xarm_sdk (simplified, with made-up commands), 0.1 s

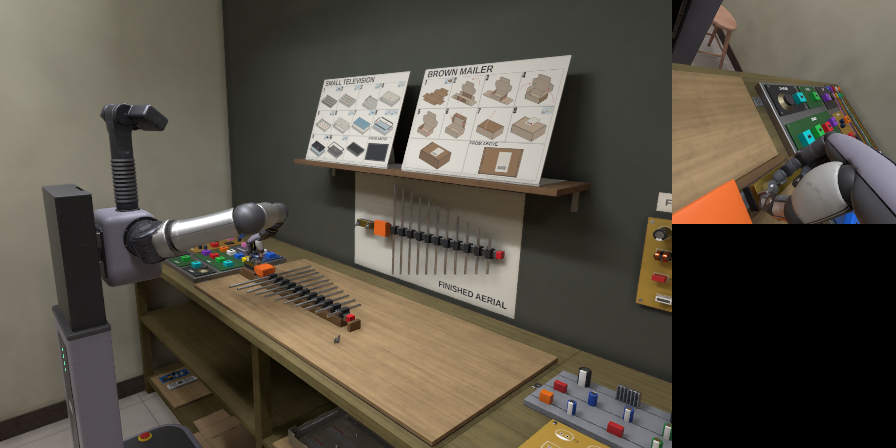R 442 -62 84, 0 -2 -100, -35 93 -2, 6, tips 12 26 104, 13 53 106, 5 37 62, -8 34 56. Base. Camera -315 -1461 572, 61 76 -22, 78 -62 0
arm.set_servo_cartesian([441.7, -61.8, 84.3, -179.1, -0.2, -159.2])
arm.set_gripper_position(63)
arm.move_thumb(11.8, 26.2, 104.5)
arm.move_index(12.7, 53.1, 105.7)
arm.move_middle(5.3, 36.5, 62.2)
arm.move_ring(-8.3, 33.6, 55.6)
base.move(0.0, 0.0, 0.0)

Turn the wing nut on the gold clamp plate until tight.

arm.set_servo_cartesian([441.8, -60.9, 84.7, -179.7, 0.2, -194.3])
arm.set_gripper_position(60)
arm.move_thumb(12.8, 26.2, 104.6)
arm.move_index(12.4, 52.2, 105.5)
arm.move_middle(5.2, 36.6, 62.1)
arm.move_ring(-8.3, 33.6, 55.7)
base.move(0.0, -0.2, 0.0)
